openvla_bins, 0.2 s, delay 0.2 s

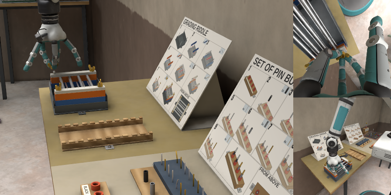R -333 -119 1745, 1 95 32, -38 -30 88, 10, tips 0 -13 147, 100 -33 140, 9 11 147, -7 10 146, -89 -29 145. Base. Camera 578, -1 -94 -33

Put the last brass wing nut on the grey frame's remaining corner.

128 128 128 128 128 128 0 128 128 128 128 128 128 128 128 128 128 128 128 128 128 128 128 128 128
